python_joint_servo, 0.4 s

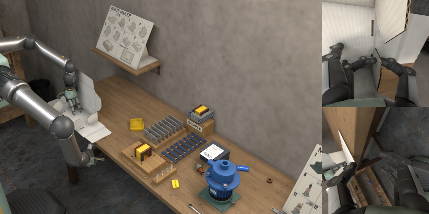R joints 50 78 -126 100 28 11 -123, 379 -355 779, 58 53 -62, -45 -42 -78, 78, tips 0 -56 145, 23 17 148, 0 40 147, -23 18 149. L joints 82 9 -114 75 -74 -6 66, 528 92 832, 1 20 -98, 4 98 20, 0, tips 0 13 129, 23 -79 145, 0 -4 130, -23 -78 144. Torso joints 808. Base. Camera -365 -1658 2160, 57 58 -58, 72 -69 2
right.servo_j([0.876, 1.359, -2.203, 1.744, 0.494, 0.197, -2.155])
right.gripper.move(0.078)
right.move_thumb(0.000, -0.056, 0.145)
right.move_index(0.023, 0.017, 0.148)
right.move_middle(0.000, 0.040, 0.147)
right.move_ring(-0.023, 0.018, 0.149)
left.servo_j([1.430, 0.149, -1.987, 1.317, -1.294, -0.109, 1.157])
left.gripper.move(0.000)
left.move_thumb(0.000, 0.013, 0.129)
left.move_index(0.023, -0.079, 0.145)
left.move_middle(0.000, -0.004, 0.130)
left.move_ring(-0.023, -0.078, 0.144)
torso.move(0.808)
base.move(0.000, 0.000, 0.000)

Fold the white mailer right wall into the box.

right.servo_j([0.853, 1.316, -2.195, 1.695, 0.518, 0.209, -2.136])
right.gripper.move(0.077)
right.move_thumb(0.000, -0.055, 0.145)
right.move_index(0.023, 0.009, 0.147)
right.move_middle(0.000, 0.039, 0.147)
right.move_ring(-0.023, 0.008, 0.147)
left.servo_j([1.419, 0.116, -2.005, 1.275, -1.309, -0.107, 1.156])
left.move_thumb(0.000, 0.005, 0.125)
left.move_middle(0.000, 0.009, 0.122)
left.move_ring(-0.023, -0.077, 0.145)
